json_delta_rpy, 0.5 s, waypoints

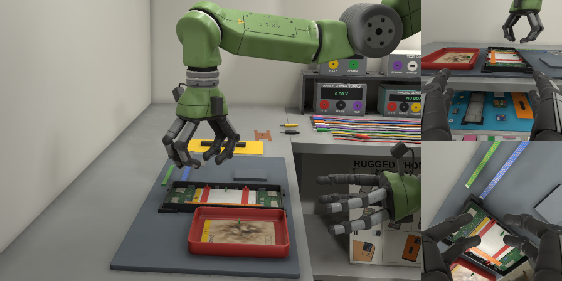R 529 -97 57, 0 1 -100, -75 -66 0, 44, tips 18 -35 137, 18 24 131, -18 25 131, -18 -25 131. L 303 4 27, 99 1 -17, 1 -100 0, 126, tips 18 74 147, 18 -74 147, -18 -74 146, -18 74 147. Base. Camera 428 1026 379, 7 -97 -24, -100 -8 1

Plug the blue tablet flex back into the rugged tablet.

{"right": {"position": {"x": 19.2, "y": -39.7, "z": 0.3}, "rotation": {"roll": 0.0, "pitch": -0.3, "yaw": -22.1}, "grip": 0.14, "thumb": {"thumb_x": 0.0, "thumb_y": 15.6, "thumb_z": -5.9}, "index": {"index_x": 0.0, "index_y": -10.2, "index_z": -0.2}, "middle": {"middle_x": 0.0, "middle_y": -10.2, "middle_z": -0.1}, "ring": {"ring_x": 0.0, "ring_y": 10.0, "ring_z": -0.1}}, "left": {"position": {"x": -0.8, "y": 0.1, "z": 0.3}, "thumb": {"thumb_x": 0.0, "thumb_y": -0.1, "thumb_z": 0.0}, "index": {"index_x": 0.0, "index_y": 0.5, "index_z": 0.1}, "middle": {"middle_x": 0.0, "middle_y": 0.5, "middle_z": 0.7}, "ring": {"ring_x": 0.0, "ring_y": -1.1, "ring_z": -0.4}}, "base": {"forward": 0.0, "left": 0.2, "turn_left": 0.0}}
